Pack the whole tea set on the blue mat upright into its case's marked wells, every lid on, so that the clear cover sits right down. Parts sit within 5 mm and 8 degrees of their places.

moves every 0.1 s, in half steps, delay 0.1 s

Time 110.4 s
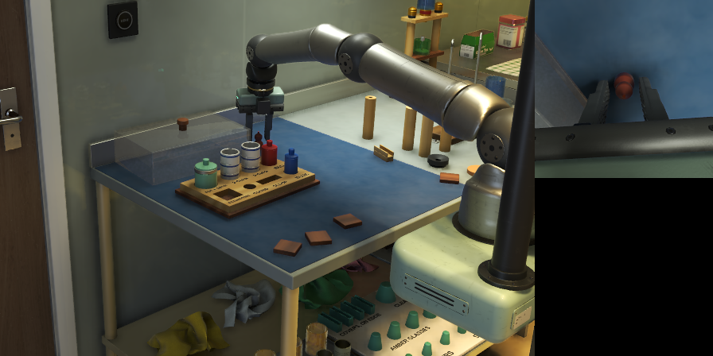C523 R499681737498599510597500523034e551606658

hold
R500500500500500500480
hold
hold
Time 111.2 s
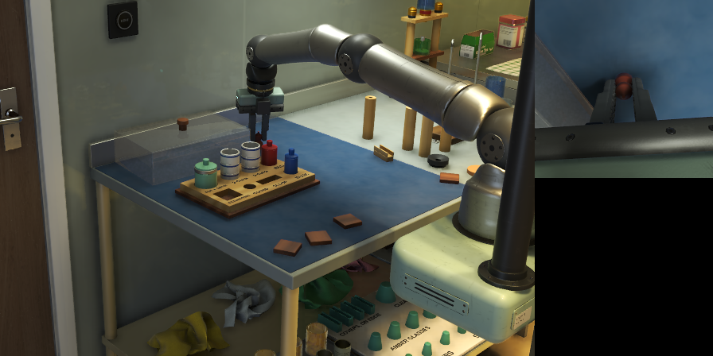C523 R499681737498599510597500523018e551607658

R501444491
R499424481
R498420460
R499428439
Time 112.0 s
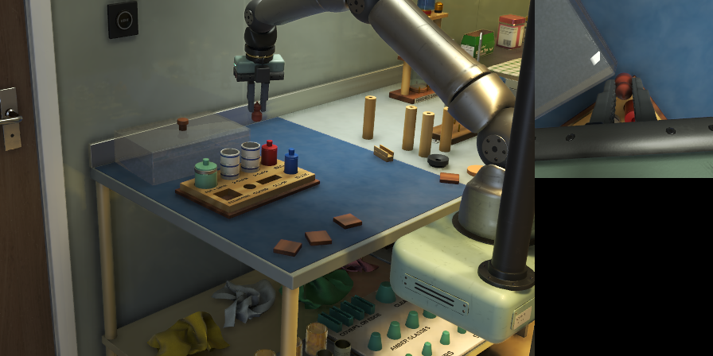C523 R498655716497599511597500523018e552573643

R496484403
R496490400
R496498400
R497506401
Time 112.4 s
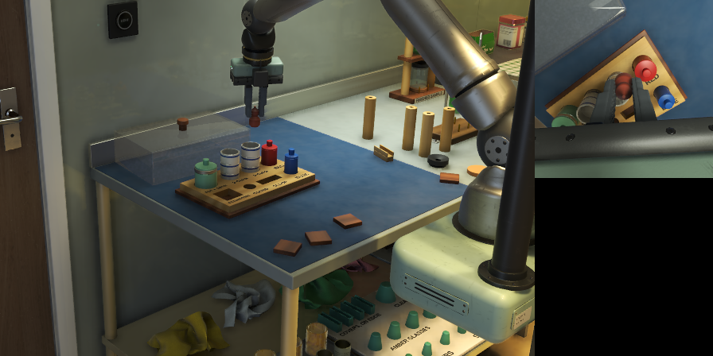C523 R496651694497599511597500523018e554558628

R496516403
R495524405
R497538410
R497550422
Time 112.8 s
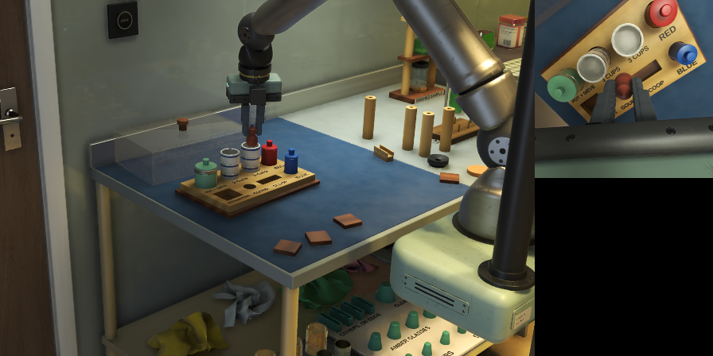C523 R495656672497599511597500523018e555550617

R498560448
R499562474
R499548490
R500528496
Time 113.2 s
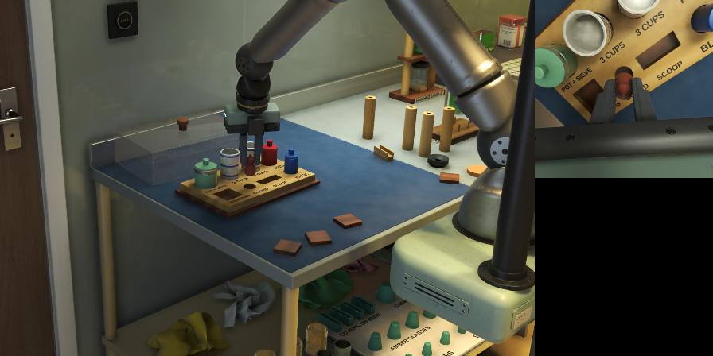C523 R495669663498599510597500523018e551552613

R501512498
hold
R499500502
hold
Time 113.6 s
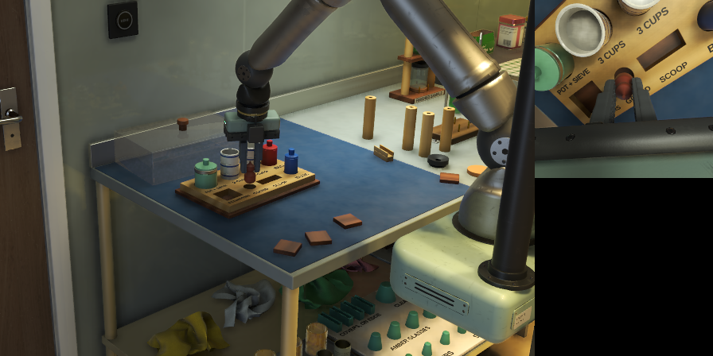C523 R495671662498599510597500523018e550553614

hold
R500506500
R500514500
R500520500
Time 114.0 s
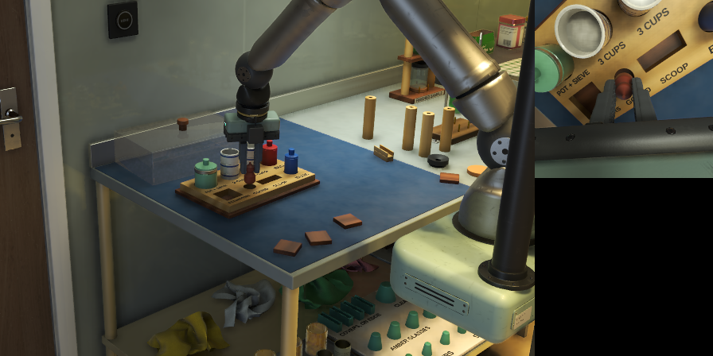C523 R495672662498599510597500523018e549554614

R500522500
R500520500
R500516500
R500512500
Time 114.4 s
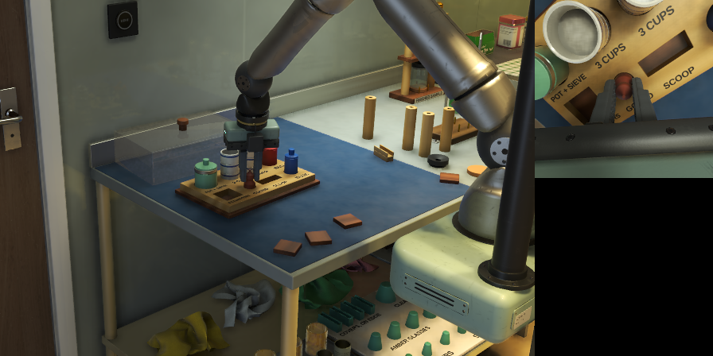C523 R495677663498599510597500523018e548556615

R500508500
hold
hold
R500500500500500500510
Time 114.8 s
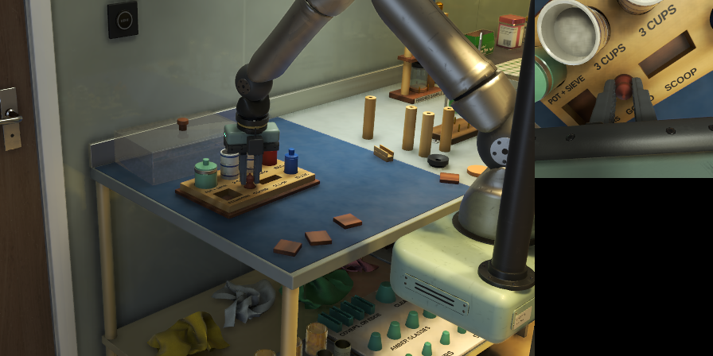C523 R495678663498599510597500523018e547557616

hold
hold
hold
R500492500
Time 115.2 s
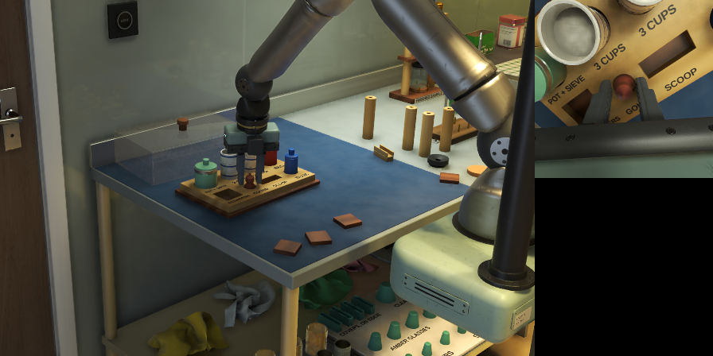C523 R495678663498599510597500523028e547557616

R500478500
R500462500
R502446501
R512444512498498499500
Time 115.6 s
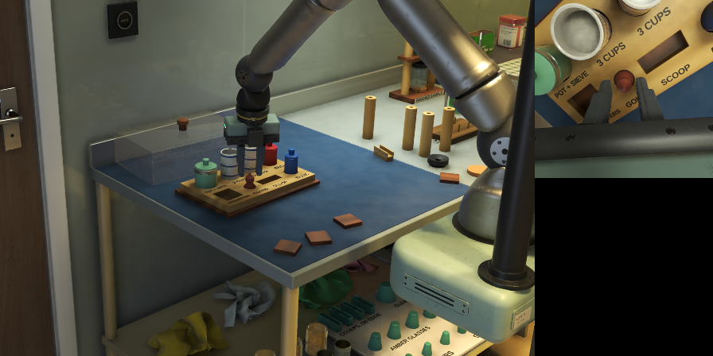C523 R495672663497599511597500523028e549554614

R532454525498496499500
R552466542498496499500
R569474556498496499500
R577484563496494500500
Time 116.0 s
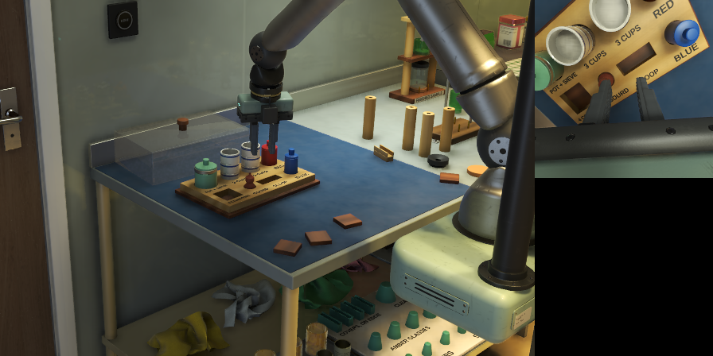C523 R502663668498600510597500525028e556549615

R578492564496494500500
R580494565498494499506
R578498564498494499500
R578500564498494499500
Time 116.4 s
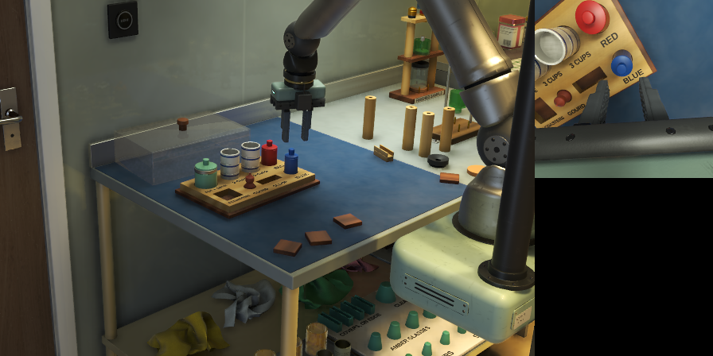C523 R522660684498600507595500530034e566546622

R578504564497494498500
R578506564497494498500
R578508564498494499500
R578508564498494499500
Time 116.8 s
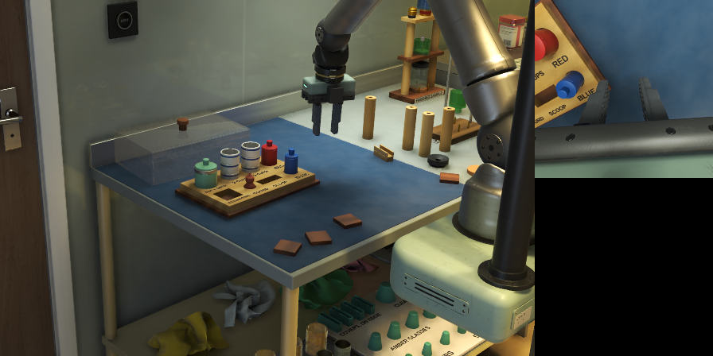C523 R539661698498600504594500535034e573547631

R580512565498494499500
R578516564498496499500
R577518563498496499500
R575524562498494499500
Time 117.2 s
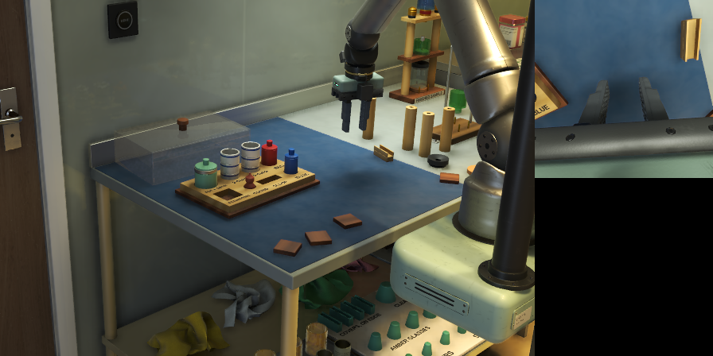C523 R557664712498600502592500538034e581551640

R576530561497494498500
R568536554499494497500
R553542545499494497500
R534540529
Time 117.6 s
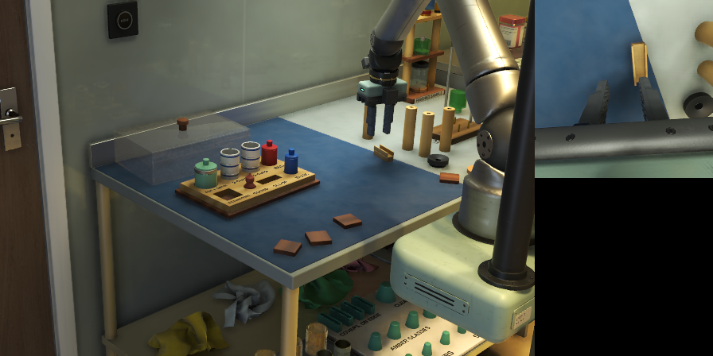C523 R573671724500600501590500543034e587559651

R515532514500498500500
R503518502
R500508500
hold
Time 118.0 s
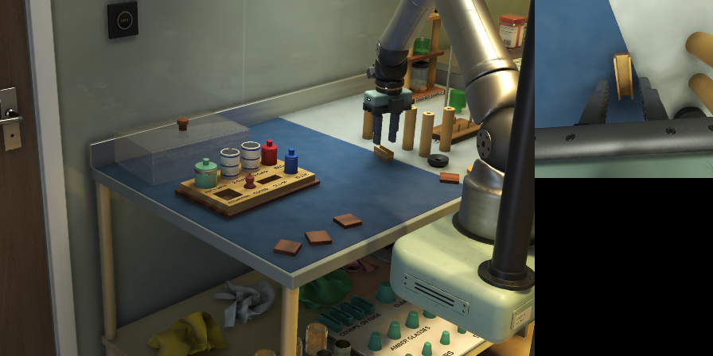C523 R577677727500600500590500544034e589564656

hold
R501512498
R501522498
R500524500
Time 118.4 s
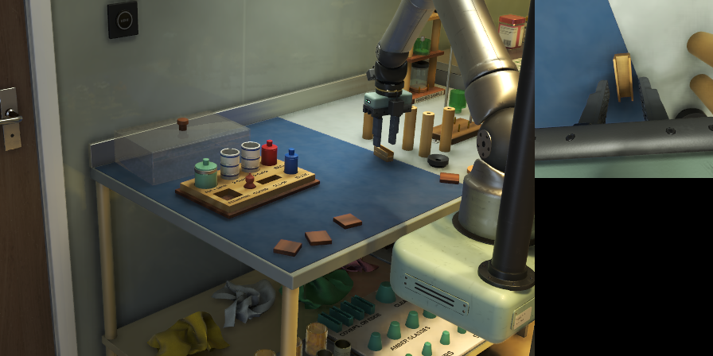C523 R577679727500600500590500544034e589564656

R500518500
R502512501
hold
R500500500
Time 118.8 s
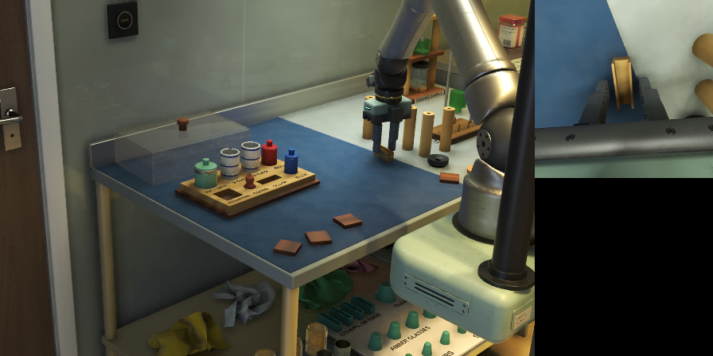C523 R577683727500600500590500544034e589567658

R498500499500500500481
hold
R500500500
hold
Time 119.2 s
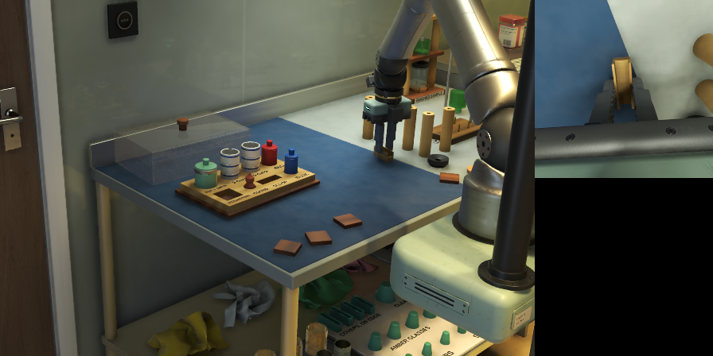C523 R577683727500600500590500544020e588567658

R500498500
R500486500500504500500
R497468498500508500500
R485446486500516500500
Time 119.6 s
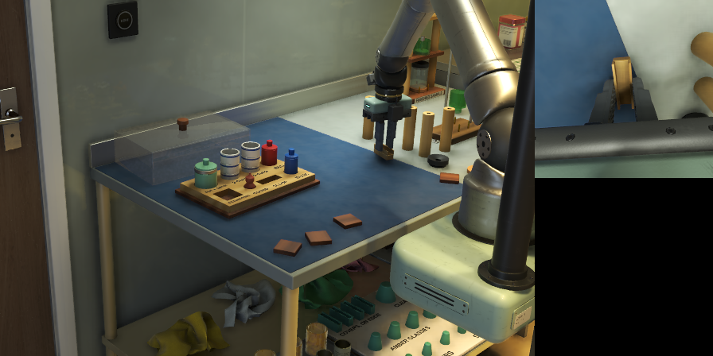C523 R577680727500600500591500542020e588566657

R470430476500526500500
R454426464500530500500
R441436454498530499500
R432446446498532499500
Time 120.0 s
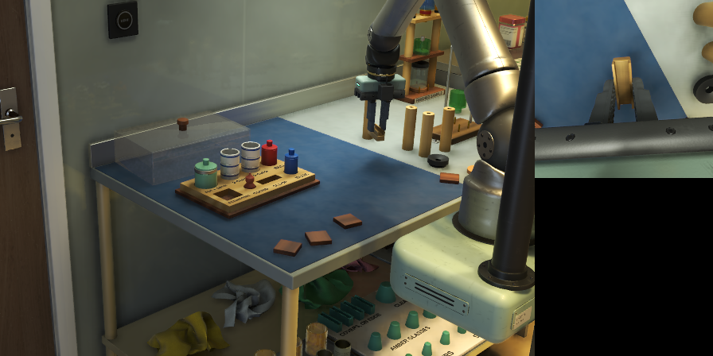C523 R569666721500600501597500524020e585557649

R428456441500532500500
R426464440500532500500
R423472441500532500500
R422478438500532500500
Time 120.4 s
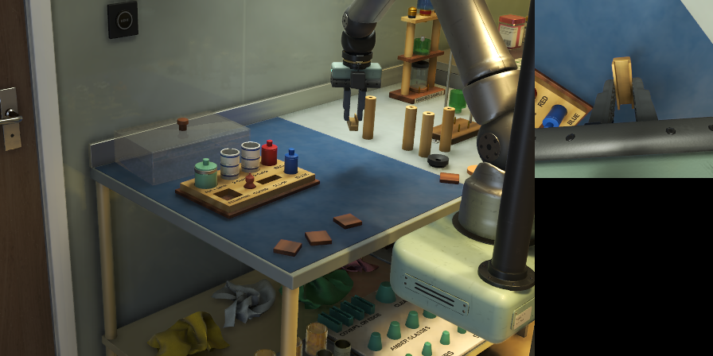C523 R552656708500600501600500499020e577550637

R421482437499532502500
R421488437497532501500
R421492437498532499500
R419498436500532500500
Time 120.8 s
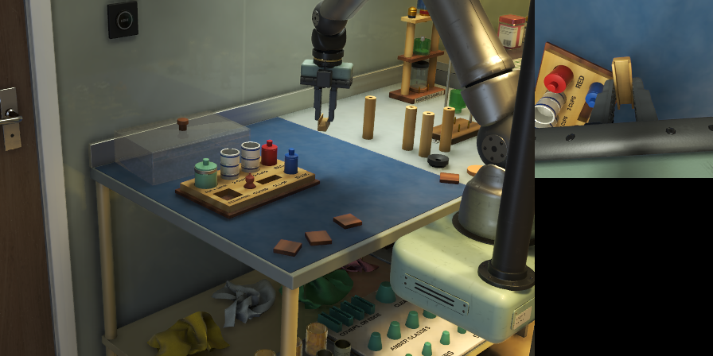C523 R534653694500600500597500474020e570547627

R419506436500532500500
R421516437500532500500
R422526438500532500500
R434540447502530501500
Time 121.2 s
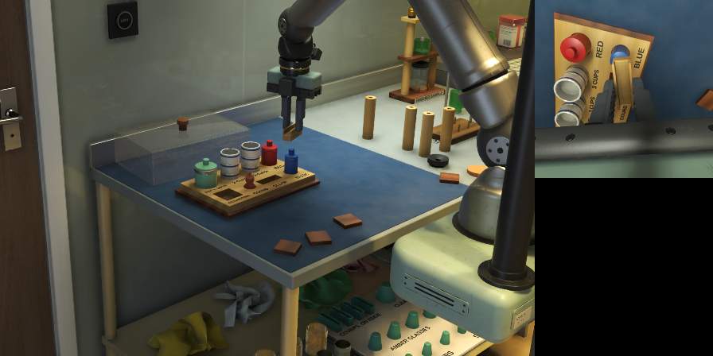C523 R518654682500600500589500454020e562547619

R446554457501530503500
R467562474499526502500
R487564490500522500500
R497550498500516500500
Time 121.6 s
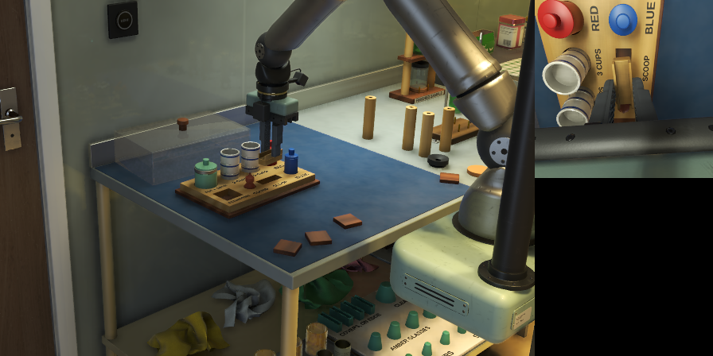C523 R506667672500600500575500434020e552553616

R500532500500510500500
R502514501
hold
hold
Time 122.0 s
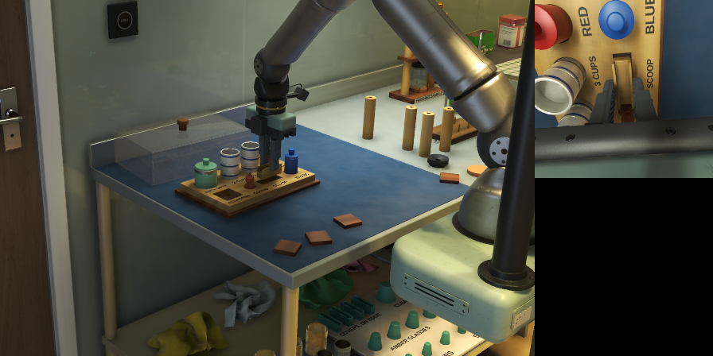C523 R506673672500600500570500429020e548556618

hold
R500508500
R500516500
R500520500
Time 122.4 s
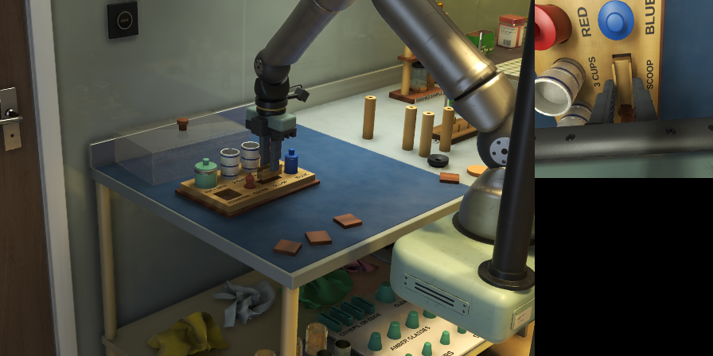C523 R506674672500600500570500429020e548557618

R500520500
R498520499
R498518499
R500510500
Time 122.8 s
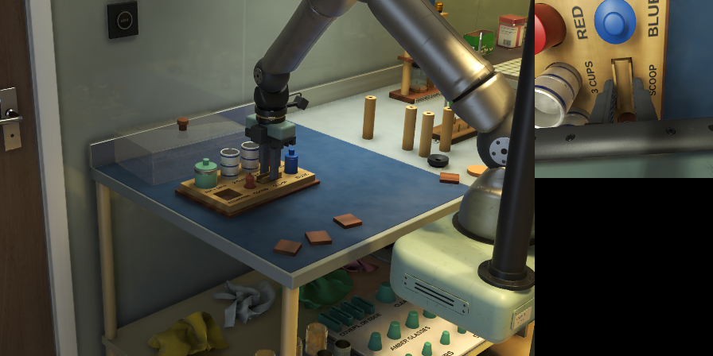C523 R506679672500600500570500429020e547559619

R500506500
hold
hold
R500502500500500500510
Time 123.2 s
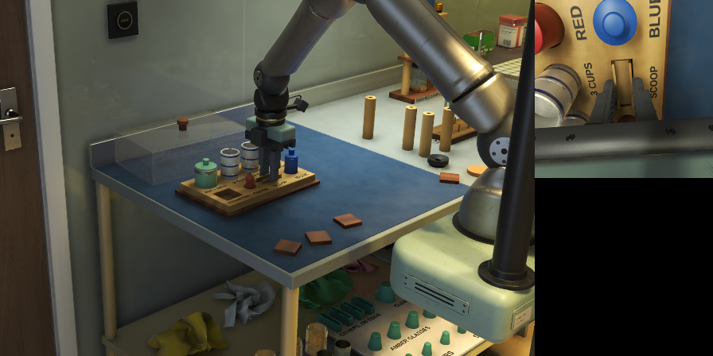C523 R506680672500600500570500429020e546560620

hold
R500502500
hold
R500492500
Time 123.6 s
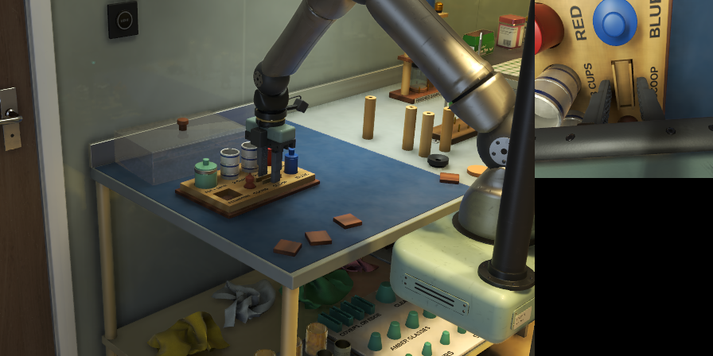C523 R506680672500600500570500429030e546560620

R500476500500498500500
R505462487500490500500
R514452464500478500500
R524452442500468500500
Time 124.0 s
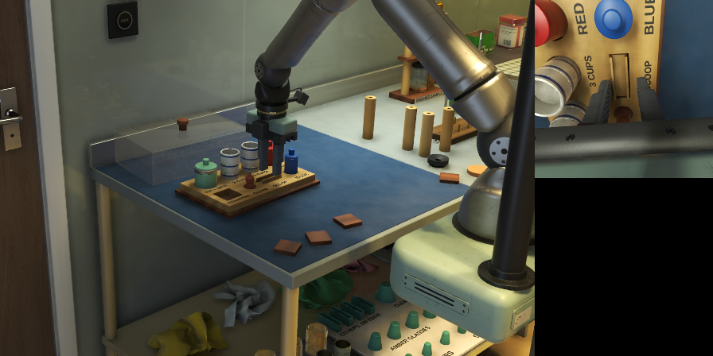C523 R506674670500600500574500433030e548557618

R531464428500464500500
R534478418500464500528
R536488415498464499500
R536494415498464499500
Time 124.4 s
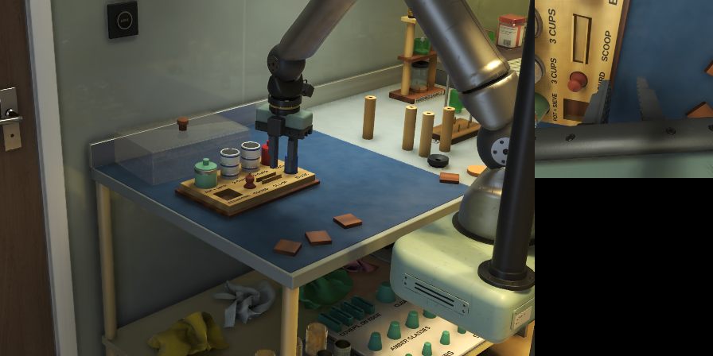C523 R512667656500600501588501452030e558545609

R535500416500464500500
R536506415500464500500
R536510415498464499500
R537518417499464497500
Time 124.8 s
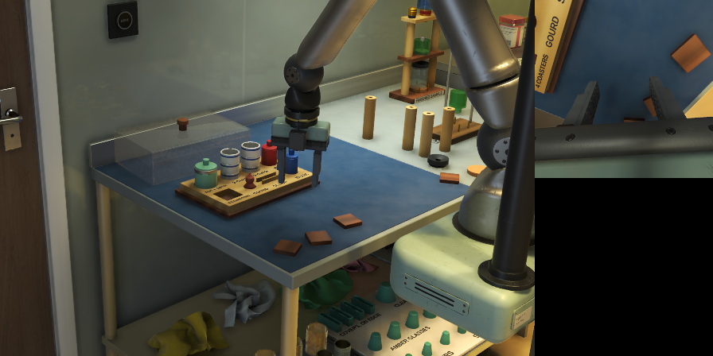C523 R521668634499600500598501482058e566539601

R536526419500464500500
R531536428500464500500
R525546441498468499500
R517546459498474499500
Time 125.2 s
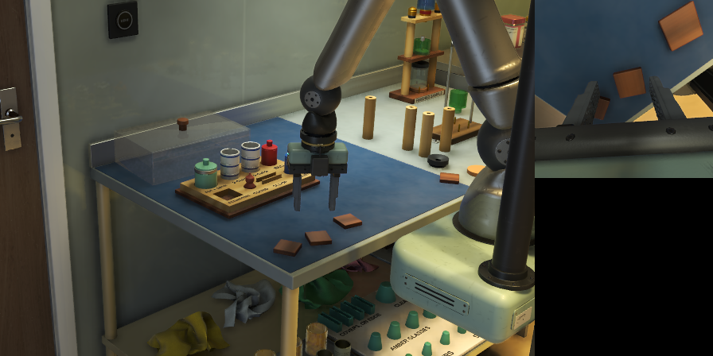C523 R528674617500600500599500511058e568536597

R508536482500482500500
R501522494500490500500
R498510499
R500502500
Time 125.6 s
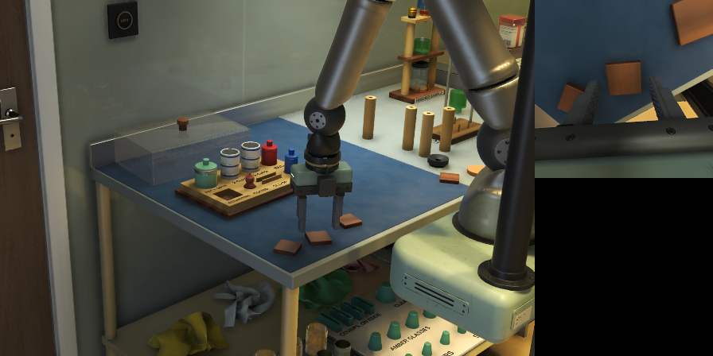C523 R530681613500600500597500522058e563539598

hold
hold
R500510500
R499520502
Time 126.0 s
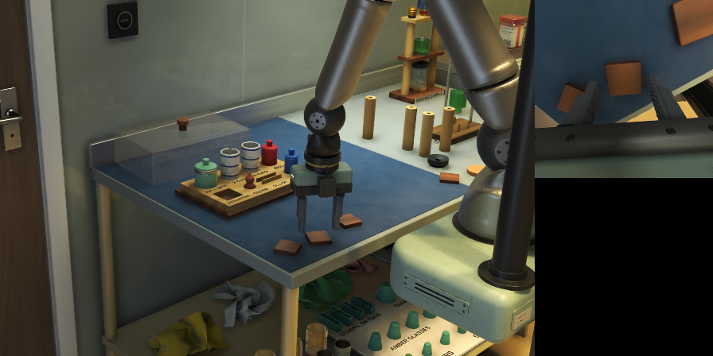C523 R530681613500600500598500522058e563540598

R499522502
R500516500
R500510500
hold
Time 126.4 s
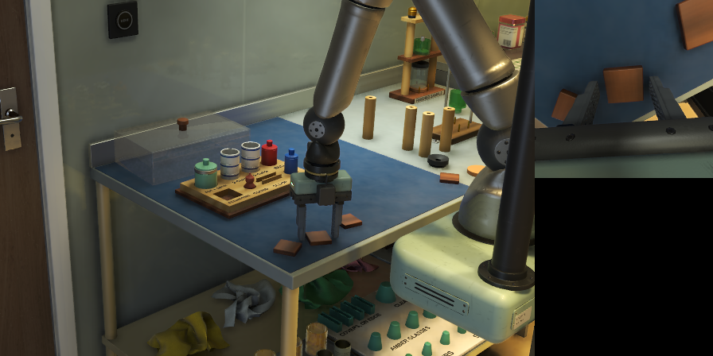C523 R530686613500600500598500522058e559542600

hold
R500500500500498500480
hold
R502500501500500500500
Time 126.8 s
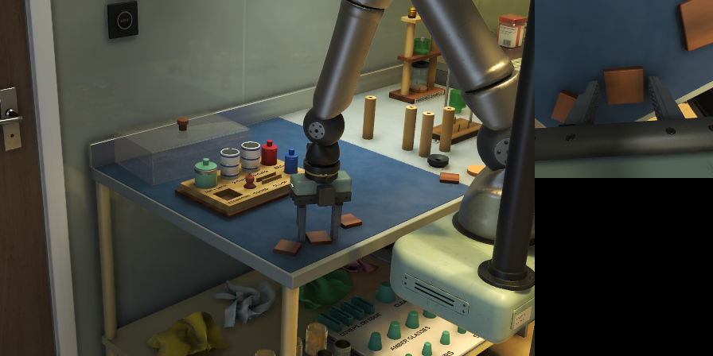C523 R530686613500600500597500523043e558542600

hold
R500498500
R496488502500498500500
R490476508500494500500
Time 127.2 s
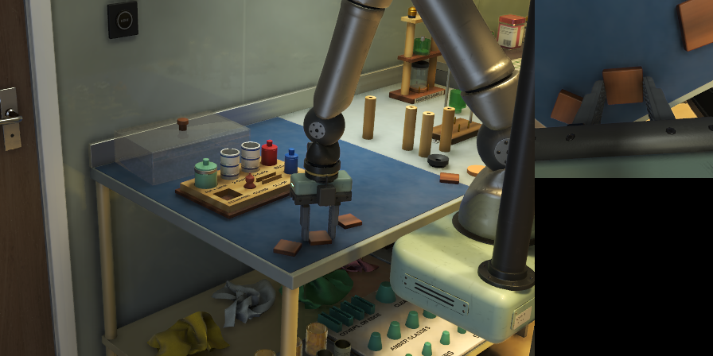C523 R530686613500600500597500523043e559542600

R471466522500488500500
R450464538500482500500
R436468550500478500500
R429474558500478500500
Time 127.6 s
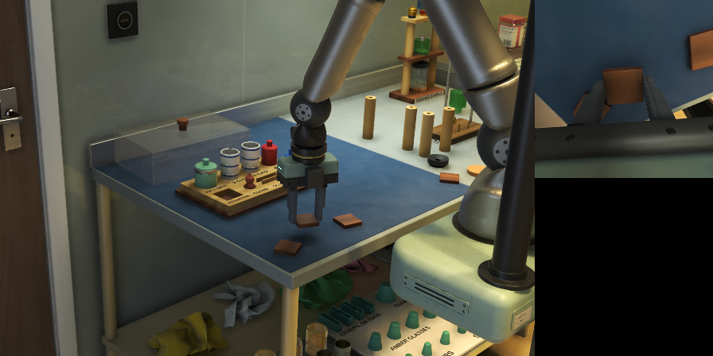C523 R522678620500600500594500534043e562540601

R425480561500476500500
R424484560500476500500
R425488561500476500500
R425492561502476501500
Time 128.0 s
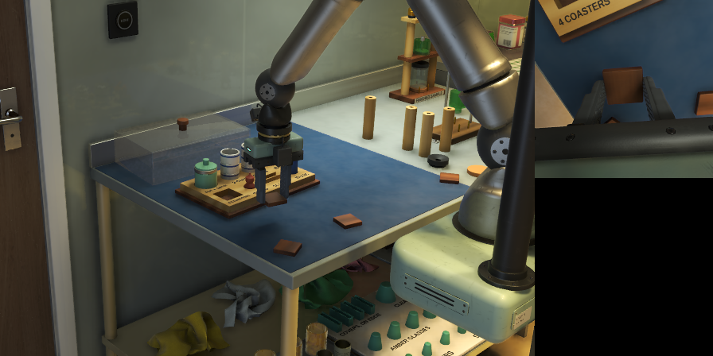C523 R507674632501600500588500548043e558545607

R424496560501476503500
R427500557499478502500
R439506548500482500500
R453512537502484501500
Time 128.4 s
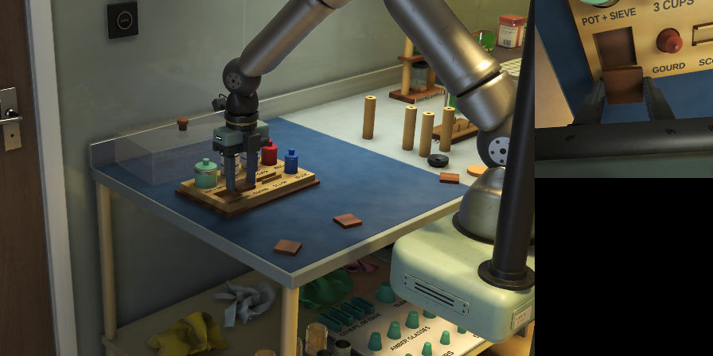C523 R489673647500600499576500565043e551553616

R471514522502490501500
R489516510500494500500
hold
R500502500
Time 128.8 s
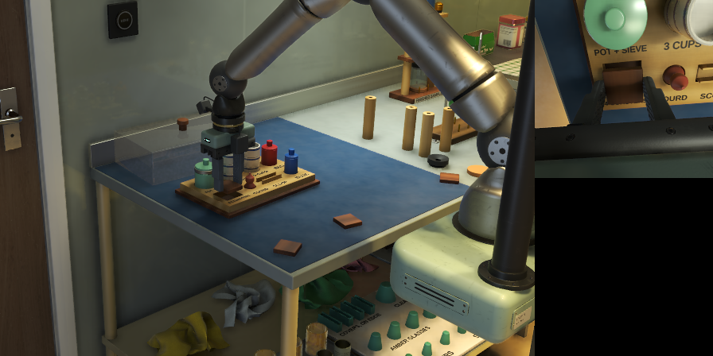C523 R484676651500600500571500570043e546560620

hold
hold
R500508500
R498514499
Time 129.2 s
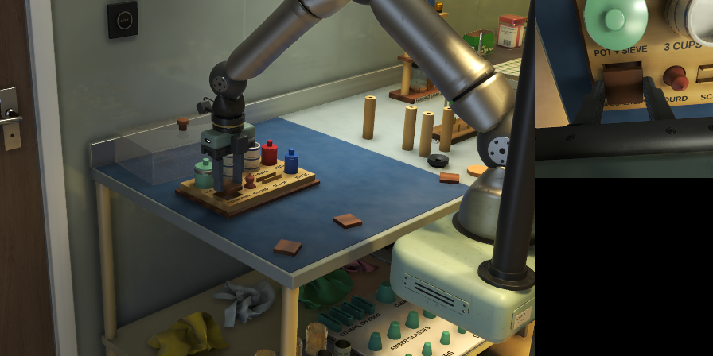C523 R484676651500600500571500570043e546560620

R498516499
R500514500
R500510500
R500506500
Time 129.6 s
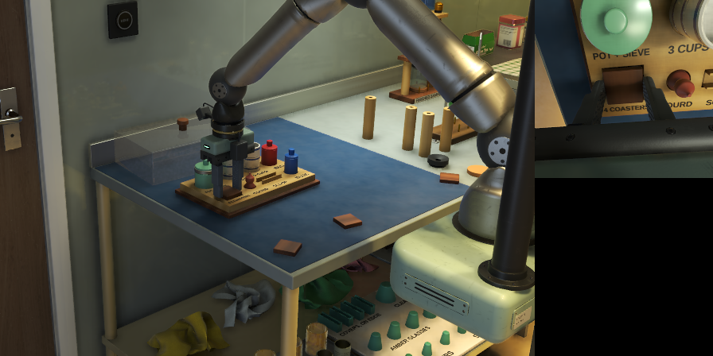C523 R484680651500600500571500570043e545562621

hold
hold
R500500500500500500510
hold
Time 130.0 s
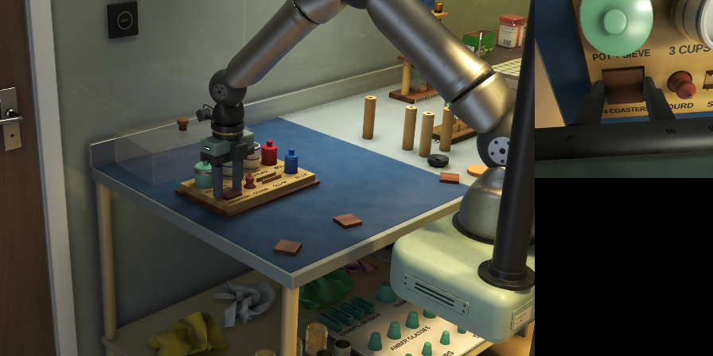C523 R483680651500600500571500570043e544562621

hold
hold
R500498500
R500484500
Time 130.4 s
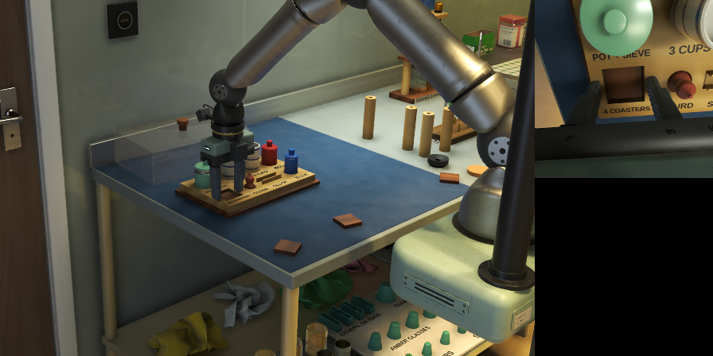C523 R484680651500600500571500570053e544562621

R501468498
R504454498
R513448498500502500500
R540454491500506500500
